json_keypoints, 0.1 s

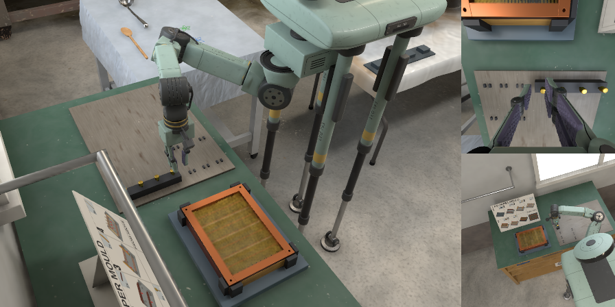R 627 98 108, 0 1 -100, 100 0 0, 25. Base. Camera 963 899 990, -38 -60 -70, -86 50 4
{"arm": {"points": [627.5, 97.2, 227.5, 604.8, 98.1, 107.6, 649.6, 98.1, 107.5]}, "base": [0.0, 0.0, 0.000]}

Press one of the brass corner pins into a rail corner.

{"arm": {"points": [636.6, 76.7, 218.5, 614.3, 76.7, 98.5, 659.1, 76.6, 98.6]}, "base": [-0.1, 0.2, 0.000]}
